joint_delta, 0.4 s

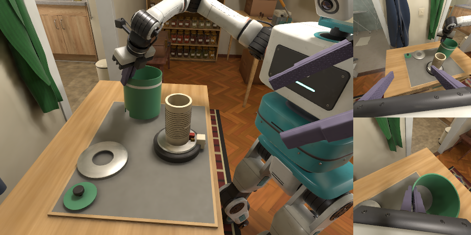R joints 127 48 -125 100 -97 92 111, 519 -400 1021, 21 -49 -85, -92 -39 0, 5. L joints 98 63 -40 135 104 -86 -133, 367 144 1209, 60 -49 -64, -57 -82 9, 128. Torso joints 334. Camera 623 327 1380, -32 -74 -59, -92 38 2

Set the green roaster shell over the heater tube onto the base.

R568546540563512509339495 L500501501501500501500500
